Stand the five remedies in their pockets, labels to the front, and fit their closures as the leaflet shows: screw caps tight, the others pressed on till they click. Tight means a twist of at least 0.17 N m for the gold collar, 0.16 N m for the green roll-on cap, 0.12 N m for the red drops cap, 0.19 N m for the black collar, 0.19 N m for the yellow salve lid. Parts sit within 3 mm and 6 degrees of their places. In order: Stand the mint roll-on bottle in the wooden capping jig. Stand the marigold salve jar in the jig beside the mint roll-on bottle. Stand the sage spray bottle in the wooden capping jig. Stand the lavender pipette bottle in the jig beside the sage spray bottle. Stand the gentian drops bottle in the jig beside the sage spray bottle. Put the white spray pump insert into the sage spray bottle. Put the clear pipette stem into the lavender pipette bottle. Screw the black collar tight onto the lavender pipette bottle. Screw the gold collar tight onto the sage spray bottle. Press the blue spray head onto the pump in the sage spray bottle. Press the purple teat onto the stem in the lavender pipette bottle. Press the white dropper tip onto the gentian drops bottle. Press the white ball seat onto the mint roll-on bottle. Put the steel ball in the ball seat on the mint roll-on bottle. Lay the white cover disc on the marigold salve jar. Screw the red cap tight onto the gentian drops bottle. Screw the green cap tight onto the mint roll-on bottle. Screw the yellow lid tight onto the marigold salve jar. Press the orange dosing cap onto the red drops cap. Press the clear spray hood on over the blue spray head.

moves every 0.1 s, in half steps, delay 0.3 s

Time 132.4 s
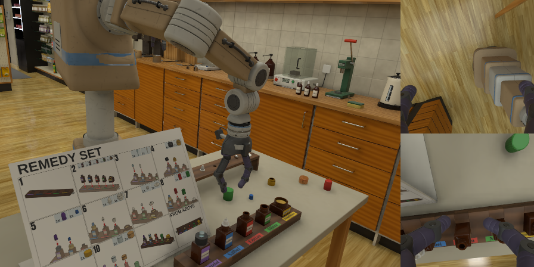C519 R529606449499600500578500563041t500471646i500528646e497505419 L451532646500600500547500412126t500575646i500426647e396445647

hold
hold
hold
B505501500
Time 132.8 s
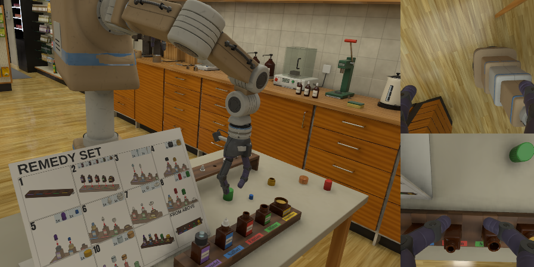C519 R530607450500600500573500568041t500471646i500528646e498505420 L451532646500600500548500412126t500575646i500426647e396445647

B514504500
B523506500
B531508500
B536510501
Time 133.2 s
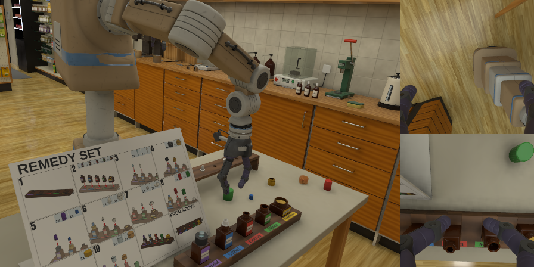C519 R530607450500600500573500568041t500471646i500528646e500505422 L451532647500600500547500412126t500575646i500426647e398445648

B538510501
R496496499 B535509500
B531508500
B524507500
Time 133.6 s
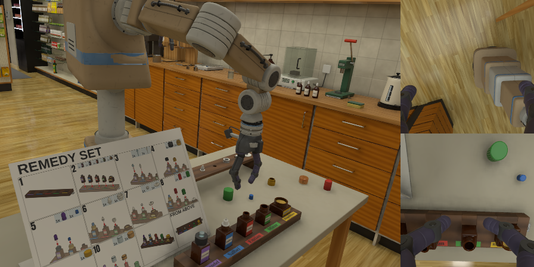C519 R542607461500600500573500568041t500471646i500528646e511505432 L463533658500600500548500412126t500575646i500426647e409445659

B515504500
hold
hold
hold
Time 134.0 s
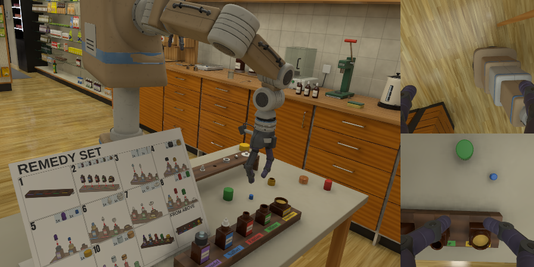C519 R551607470500600500573501568041t500471646i500528646e518505439 L472532667500600500548500412126t500575646i500426647e416445666

hold
hold
hold
hold
